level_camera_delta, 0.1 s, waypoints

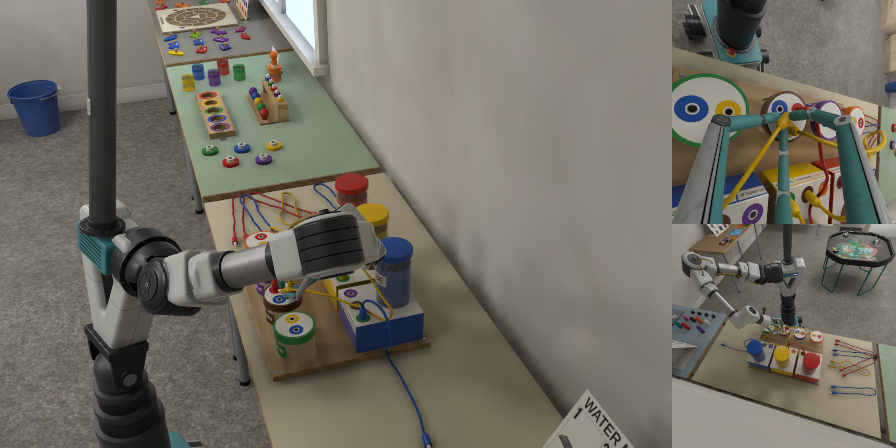R -150 1097 1435, -49 81 32, 13 -29 95, 14, tips 0 -13 197, 13 7 197, -11 5 197. Base. Camera 1224, -2 54 84, 100 3 0

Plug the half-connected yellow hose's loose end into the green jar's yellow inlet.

R500446498500499499487t500511496i481491493m519490492 B500500500
